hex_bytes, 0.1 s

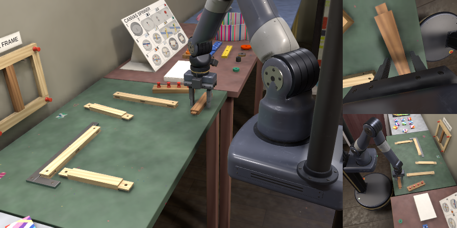R 75 602 1201, -1 100 0, 91 1 -41, 53. Base. Camera 615, -3 47 88, 100 5 0

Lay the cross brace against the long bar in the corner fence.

7FB8047FB800800800E1E800800800
